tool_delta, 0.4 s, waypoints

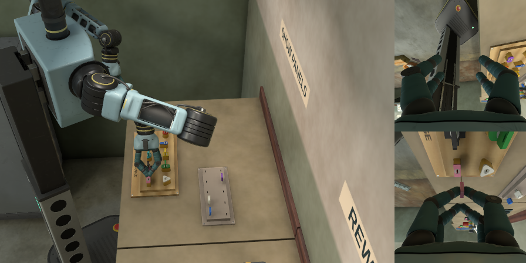R -171 1151 1032, 3 88 -47, 100 -1 6, 0, tips 19 -4 130, 19 10 131, -19 5 130, -19 -4 130. L -354 1121 1405, -9 90 -42, 98 0 -21, 64, tips 18 40 131, 19 -40 131, -19 -40 131, -19 40 131. Base. Camera 1255, 0 68 73, 100 1 0

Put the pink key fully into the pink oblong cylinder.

R506492505501500500500t499526482i501458465m500463467r500538466 L500500500500500500501t500500500i500500500m500500500r500500500 B500500500
